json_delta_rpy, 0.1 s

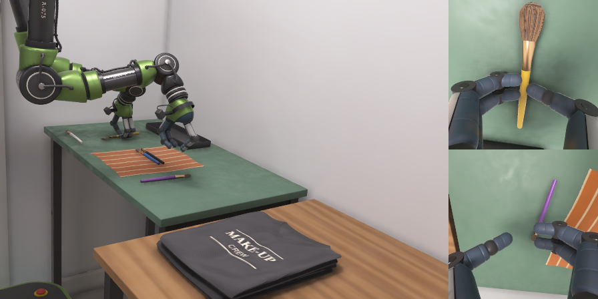R 402 -340 113, 0 0 -100, -26 97 0, 28, tips 0 -23 129, 12 22 131, -12 22 131. L 476 176 1, 0 0 -100, -16 99 0, 5, tips 0 13 127, 12 -10 130, -12 -10 130. Base. Camera -342 -1498 534, 60 75 -28, 80 -60 10

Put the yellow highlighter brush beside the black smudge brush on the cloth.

{"left": {"position": {"x": -0.5, "y": -7.1, "z": 17.2}, "rotation": {"roll": -0.5, "pitch": 0.1, "yaw": -3.1}, "grip": 0.00}}
